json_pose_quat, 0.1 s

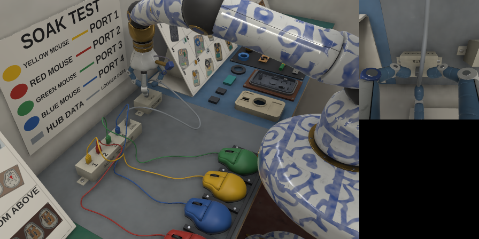R 651 -91 69, 2 -2 -100, 51 86 -1, 34, tips 0 -25 133, 21 12 132, -21 12 133. Base. Camera 131 616 675, 37 -66 -65, -87 -49 0
{"arm": {"position": [0.651, -0.091, 0.069], "rotation": [0.011, 0.262, 0.965, -0.008], "gripper": 0.034, "thumb": [0.000, -0.025, 0.133], "index": [0.021, 0.012, 0.132], "middle": [-0.021, 0.012, 0.133]}, "base": [0.000, 0.000, 0.000]}

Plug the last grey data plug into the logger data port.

{"arm": {"position": [0.649, -0.091, 0.117], "rotation": [0.010, 0.262, 0.965, -0.009], "gripper": 0.040, "thumb": [0.000, -0.028, 0.133], "index": [0.024, 0.014, 0.132], "middle": [-0.024, 0.014, 0.133]}}
